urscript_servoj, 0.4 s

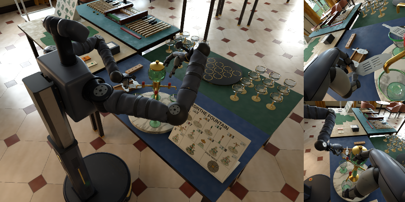R joints 103 69 -77 92 137 -91 -13, 430 -280 521, -42 27 -87, 54 84 0, 80, tips 15 -1 125, 24 94 125, 6 94 125, -10 41 66, -22 39 59. L joints 80 16 -109 122 42 -113 149, 424 64 201, 18 0 -98, -76 -64 -13, 0, tips 18 -35 106, 19 -54 108, 7 -44 65, -10 -42 59, -22 -41 53. Torso joints 776. Base. Camera -286 -869 1193, 51 50 -70, 71 -70 2
servoj([1.7941, 1.2041, -1.3437, 1.6002, 2.3947, -1.5963, -0.2184]) # right
rq_move(42) # right
set_thumb([0.015, -0.001, 0.125]) # right
set_index([0.024, 0.094, 0.125]) # right
set_middle([0.006, 0.094, 0.125]) # right
set_ring([-0.010, 0.041, 0.066]) # right
set_little([-0.022, 0.039, 0.059]) # right
servoj([1.3922, 0.2820, -1.9043, 2.1311, 0.7250, -1.9725, 2.6030]) # left
rq_move(255) # left
set_thumb([0.018, -0.035, 0.106]) # left
set_index([0.019, -0.054, 0.108]) # left
set_middle([0.007, -0.044, 0.065]) # left
set_ring([-0.010, -0.042, 0.059]) # left
set_little([-0.022, -0.041, 0.053]) # left
set_torso([0.776])
set_base([0.000, 0.000, 0.0000])

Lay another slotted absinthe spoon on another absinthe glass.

servoj([1.7945, 1.2016, -1.3438, 1.6026, 2.3938, -1.5932, -0.2146]) # right
rq_move(41) # right
set_index([0.024, 0.095, 0.125]) # right
set_ring([-0.010, 0.041, 0.065]) # right
set_little([-0.021, 0.039, 0.060]) # right
servoj([1.3332, 0.0719, -1.9976, 1.9748, 0.7914, -1.9876, 2.8179]) # left
set_thumb([0.018, -0.039, 0.105]) # left
set_index([0.020, -0.050, 0.105]) # left
set_little([-0.021, -0.041, 0.053]) # left
